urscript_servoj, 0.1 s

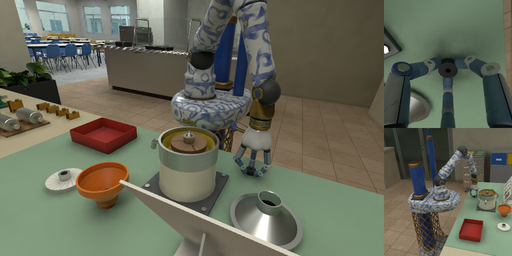R joints -43 41 9 116 -15 24 -64, 326 316 17, 1 1 -100, -60 80 0, 25, tips 0 -21 145, 18 10 145, -18 10 146. Torso joints 555. Base. Camera 893 372 400, -82 -39 -42, -45 89 4
servoj([-0.7424, 0.7078, 0.1554, 2.0195, -0.2592, 0.4220, -1.1118])
rq_move(210)
set_thumb([0.000, -0.021, 0.145])
set_index([0.018, 0.010, 0.145])
set_middle([-0.018, 0.010, 0.146])
set_torso([0.555])
set_base([0.000, 0.000, 0.0000])

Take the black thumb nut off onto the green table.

servoj([-0.7426, 0.7075, 0.1557, 2.0197, -0.2607, 0.4222, -1.1134])
rq_move(234)
set_thumb([0.000, -0.020, 0.144])
set_index([0.016, 0.009, 0.144])
set_middle([-0.016, 0.009, 0.145])
